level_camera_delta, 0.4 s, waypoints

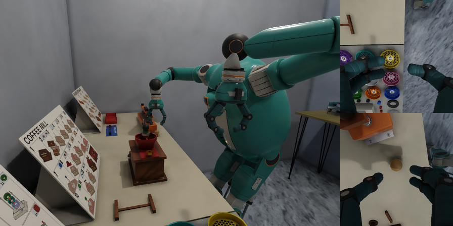R -76 351 1177, 3 100 0, 100 -3 3, 46, tips 0 -32 145, 12 31 146, -12 31 146. L 170 189 546, -1 100 0, 98 1 21, 35, tips 0 27 130, 12 -25 131, -12 -25 131. Base. Camera 442, 0 24 97, 100 -2 0

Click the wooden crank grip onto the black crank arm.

R500558500501499500499t500500500i500500500m500500500 L500501499500500499501t500501500i500500500m500500500 B500500500
